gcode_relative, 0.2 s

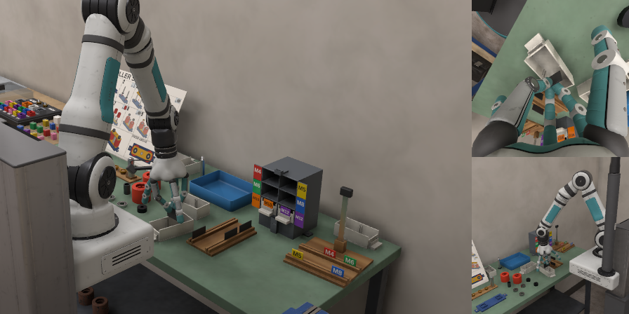R 426 136 81, 1 -13 -99, 99 -17 3, 1, tips 0 -7 147, 94 -30 143, 6 7 148, -6 7 148, -94 -30 143. Base. Camera -561 -976 852, 69 62 -38, 68 -73 4

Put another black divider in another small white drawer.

G91 G1 X-0.4 Y-0.3 Z-4.5 A-0.1 B-0.6 C-0.5 S0.1
M100 (thumb) 0.0 5.7 -4.4
M100 (middle) -2.7 -4.6 -4.3
M100 (ring) 4.0 -5.8 -4.3
